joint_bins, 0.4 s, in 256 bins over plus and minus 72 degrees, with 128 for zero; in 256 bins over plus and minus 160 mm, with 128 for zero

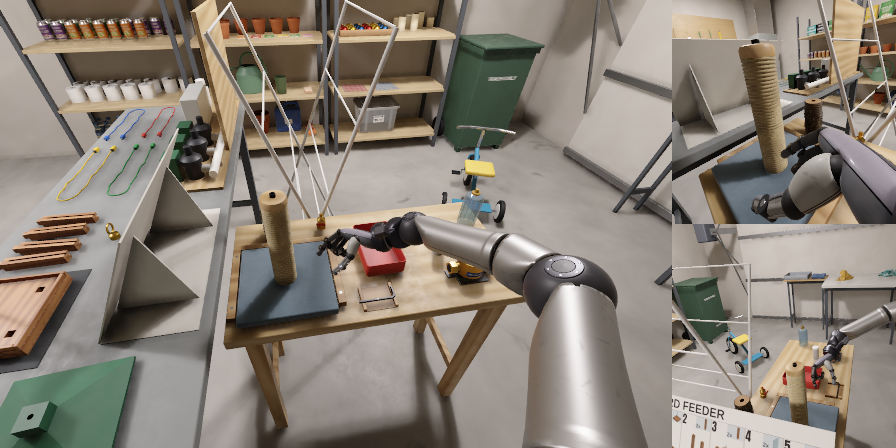R joints 95 49 59 69 -2 -44 -31, 584 -135 139, -25 77 -58, 95 31 0, 36, tips 13 6 105, 12 72 105, 6 37 62, -8 34 55. Torso joints 730. Base. Camera 131 -22 652, 73 -21 -66, -28 -96 0

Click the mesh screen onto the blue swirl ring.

128 128 128 128 128 128 128 113 128 128 128 128 128 128 128 128 128 128 128 128 128 136 83 129
